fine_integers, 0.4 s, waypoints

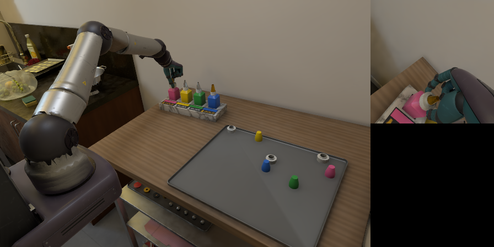R 765 278 121, 0 -2 -100, 97 24 -1, 14, tips 5 26 125, 27 65 126, 7 45 69, -10 42 61, -22 41 56. Base. Camera -98 -552 627, 63 57 -53, 62 -78 -11
76502,27821,12084,19345,24635,-252,1379,515,2582,12457,2654,6456,12575,654,4465,6901,-1024,4165,6137,-2195,4067,5570,0,0,0

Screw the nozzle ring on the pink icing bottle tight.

76468,27814,12076,19353,24629,-272,208,2013,3706,12074,1599,5401,12173,653,4464,6822,-1028,4163,6149,-2160,4070,5573,-15,-22,0
